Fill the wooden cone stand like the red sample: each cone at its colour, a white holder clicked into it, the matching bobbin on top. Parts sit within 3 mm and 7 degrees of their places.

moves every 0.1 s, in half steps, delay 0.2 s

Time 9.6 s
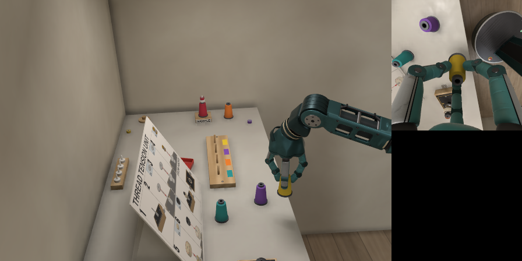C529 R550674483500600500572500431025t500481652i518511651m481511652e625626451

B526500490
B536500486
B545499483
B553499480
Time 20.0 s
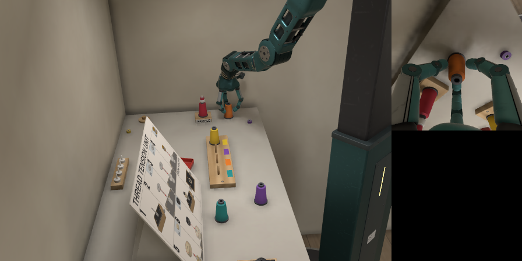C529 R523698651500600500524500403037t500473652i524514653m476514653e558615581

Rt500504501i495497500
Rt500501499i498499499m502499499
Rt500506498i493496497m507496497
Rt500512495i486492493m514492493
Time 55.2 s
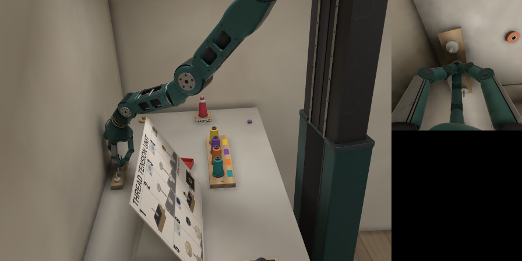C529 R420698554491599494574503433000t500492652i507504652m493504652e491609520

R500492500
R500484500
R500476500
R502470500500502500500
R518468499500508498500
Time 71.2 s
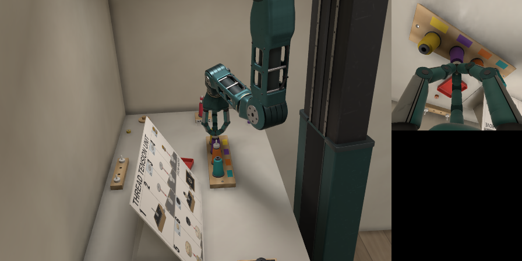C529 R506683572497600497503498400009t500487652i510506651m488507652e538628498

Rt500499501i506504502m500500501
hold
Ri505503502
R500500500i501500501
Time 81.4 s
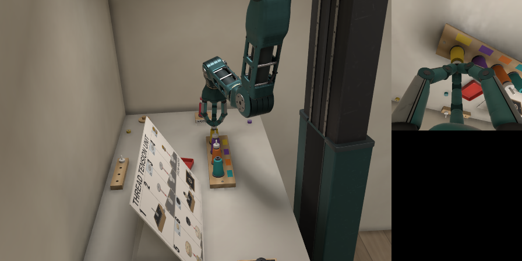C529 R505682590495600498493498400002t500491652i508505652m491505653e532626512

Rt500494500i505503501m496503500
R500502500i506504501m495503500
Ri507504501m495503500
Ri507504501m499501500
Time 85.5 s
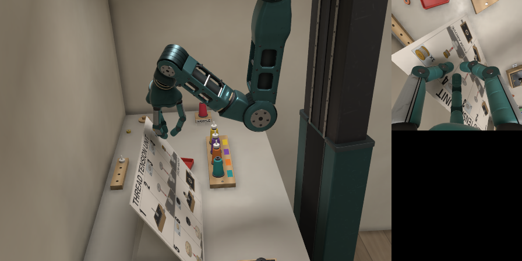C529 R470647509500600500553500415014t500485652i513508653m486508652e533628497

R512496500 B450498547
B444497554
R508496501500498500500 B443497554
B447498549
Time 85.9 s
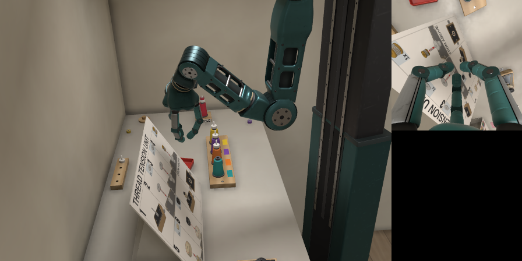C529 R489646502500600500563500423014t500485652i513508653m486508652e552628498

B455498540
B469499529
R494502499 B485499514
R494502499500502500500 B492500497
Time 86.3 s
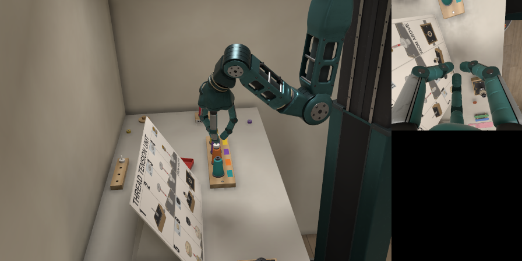C529 R508646499500600500573500432014t500485652i513508653m486508652e571628502

B486500481
B473501465
R507498507 B460501452
B449502441
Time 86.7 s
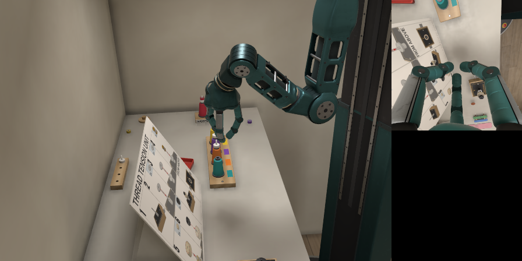C529 R512647507501600501568500427014t500485652i513508653m486508652e577628506

B442503432
B438504425
R497500496 B436504424
B437504426
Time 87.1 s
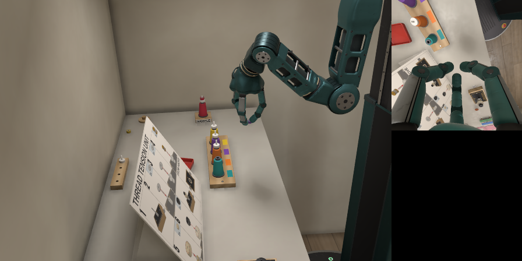C529 R539646533500600500552500415014t500485652i513508653m486508652e598628518

B441504431
B448503439
B457502450
B468502463
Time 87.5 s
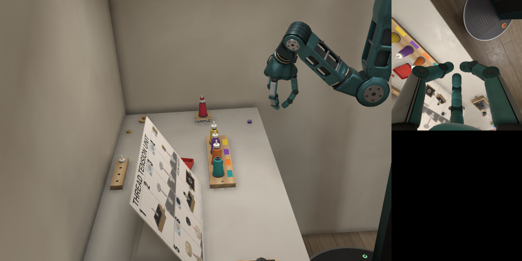C529 R566646552500600500535500406014t500485652i513508653m486508652e622628526

R491502495 B480501477
hold
R491504497
hold
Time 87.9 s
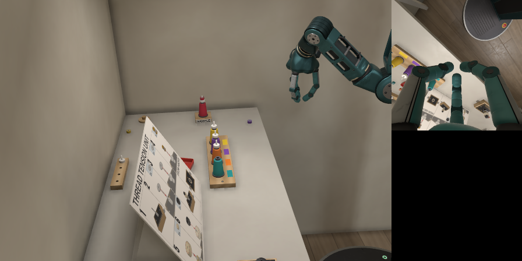C529 R575646556499600500529500404014t500485652i513508653m486508652e632628528

hold
hold
hold
hold
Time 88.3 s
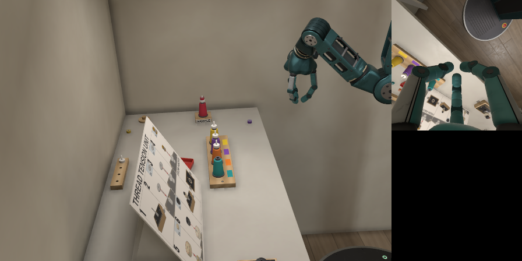C529 R574647556500600500529500404014t500485652i513508653m486508652e631628528

hold
hold
hold
hold
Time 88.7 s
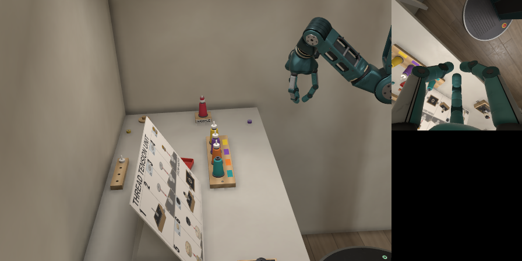C529 R574647556500600500529500404014t500485652i513508653m486508652e631628528

B504500496
B512500488
B523499476
B534499463
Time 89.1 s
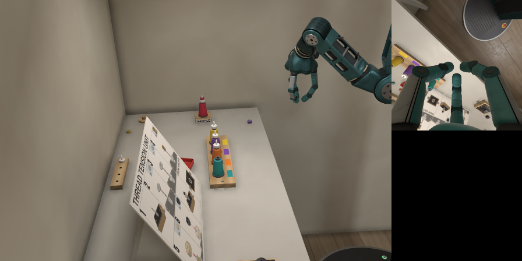C529 R573646558499600500528500404014t500485652i513508653m486508652e629628528

R490504504 B544498452
B553497443
B559496437
B564496433
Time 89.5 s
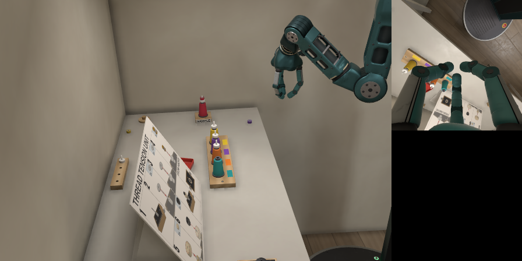C529 R558646572500600500514500401014t500485652i513508653m486508652e613628534

B568495430
B570495428
B569495429
B565495433
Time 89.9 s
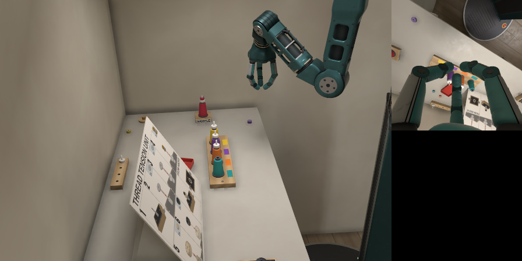C529 R544646593500600500495500400014t500485652i513508653m486508652e588628547

B561496438
B556497445
B548497453
B538498461
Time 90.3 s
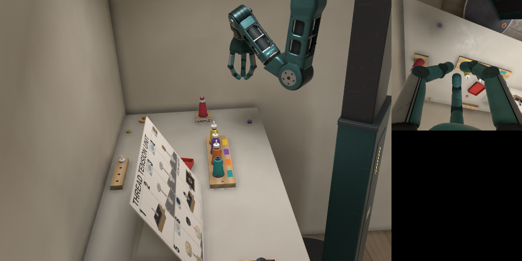C529 R531647621500600500475500403014t500485652i513508653m486508652e568628564

B527498473
B516499485
R503496493
hold
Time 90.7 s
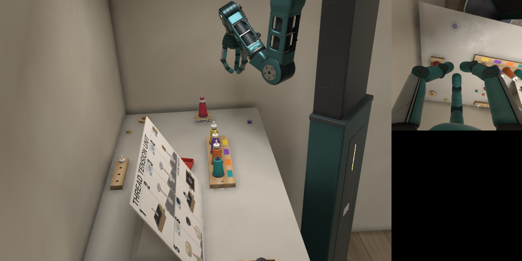C529 R528647631500600500468500405014t500485652i513508653m486508652e559628574

R503498495
hold
hold
hold
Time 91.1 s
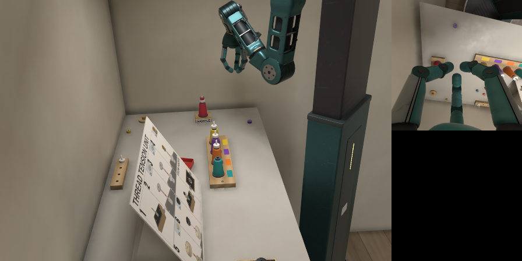C529 R529646630500600500468500405014t500485652i513508653m486508652e559628574

hold
hold
hold
hold
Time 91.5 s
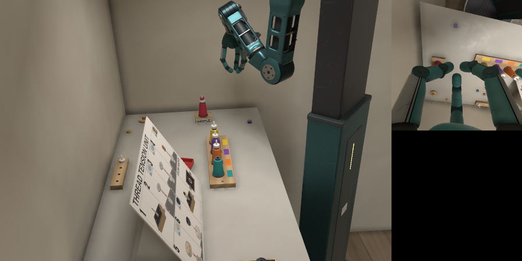C529 R529647630500600500468500405014t500485652i513508653m486508652e559628574

hold
R498506502
R500520500e500518500
R502536500e500536500
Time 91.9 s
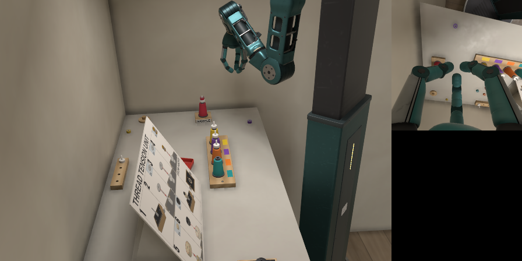C529 R529647630500600500468500405014t500485652i513508653m486508652e559628574

R502548498e502546498
R500552500e503544495
R498548500e502544498
R498544500e500542500
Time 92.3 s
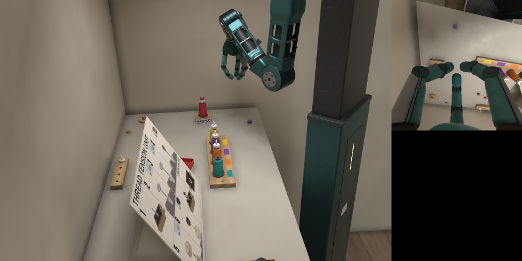C529 R529656630500600500468500405014t500485652i513508653m486508652e560636573

R500540500e500542500
R500540500e500542500
R500532500e495542505
R500518500e493530507
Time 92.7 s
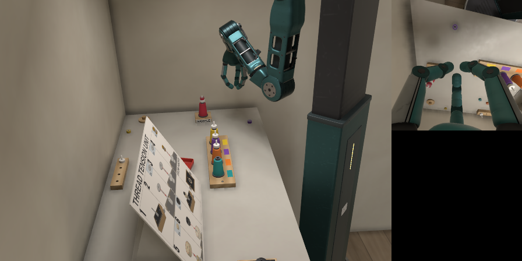C529 R529666630500600500468500405014t500485652i513508653m486508652e560645573

hold
hold
R500500500
hold
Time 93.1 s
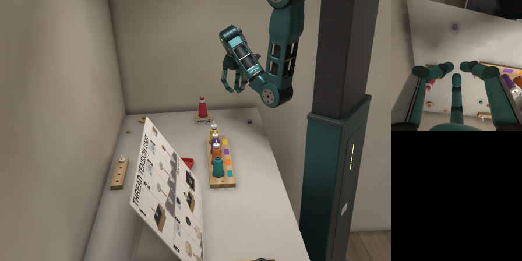C529 R529668630500600500468500405014t500485652i513508653m486508652e559649574

hold
R491502495500496500500
R480504487500490500500
R459508474500486500500
R441512463500482502500
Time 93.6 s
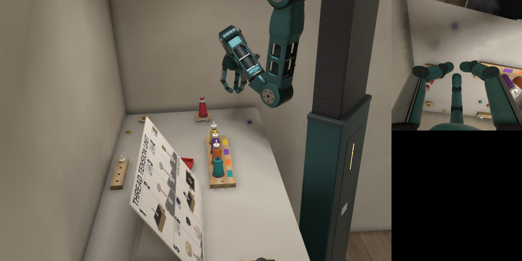C529 R527668629500600500471500404014t500485652i513508653m486508652e559649573

R425514454500478502500
R416516447499474504500
R410516446499472504500
R409516444499470504500
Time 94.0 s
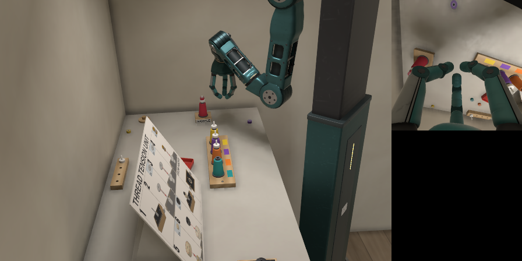C529 R512671620499600500487500401014t500485652i513508653m486508652e557649573

R409516444501468504500
R409518442501468504500
R409518442501468504500
R409518442499468504500
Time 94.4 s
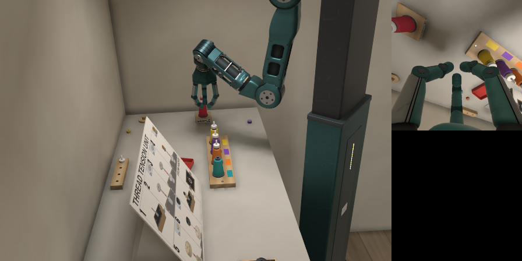C529 R491675607497600501512501401014t500485652i513508653m486508652e551648573

R409516444499468506500
R409516444501468506500
R409518444501470506500
R409518444501472504500
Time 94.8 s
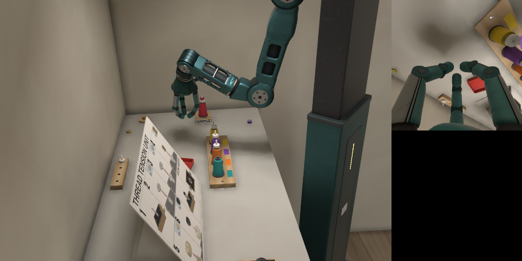C529 R474678596495600500532502405014t500485652i513508653m486508652e543646572

R411518444501472504500
R411520442501472506500
R411520442501474506500
R409518442501476504500
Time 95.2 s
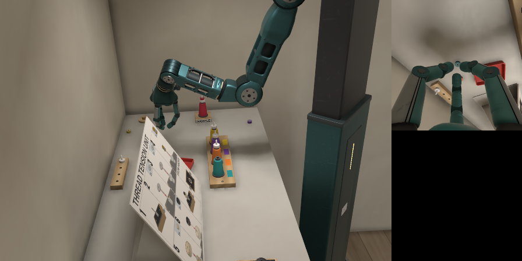C529 R452683583492600500553504415014t500485652i513508653m486508652e532643569

R409518444501478504500
R411520444501478504500
R420518449503480504500
R430516455501484504500
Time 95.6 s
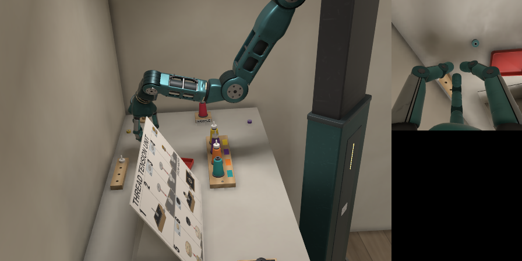C529 R436687572491600500564505424014t500485652i513508653m486508652e518636565

R448514468501488504500
R466510479
R482504491500496502500
hold
